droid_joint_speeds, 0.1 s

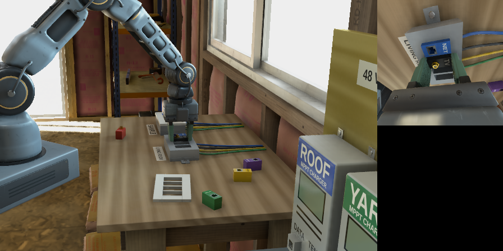R joints 29 38 100 0 42 111, 473 -232 50, 0 0 -100, 64 -76 0, 43. Torso joints 526. Base. Camera -656 -914 480, 83 48 -29, 50 -86 1

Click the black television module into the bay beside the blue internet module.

[0.00, 0.17, -0.07, 0.00, -0.08, 0.00, 0.64, -0.001, 0.000, 0.000, 0.00]
